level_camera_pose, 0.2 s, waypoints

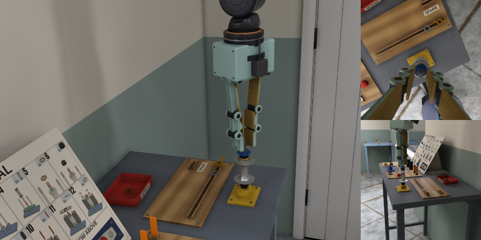R 129 447 970, 0 100 0, 81 0 58, 27. Camera 612, -2 37 93, 100 6 0
R532612492500600500581500558027

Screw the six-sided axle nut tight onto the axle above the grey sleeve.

R532612492500600500528500596028
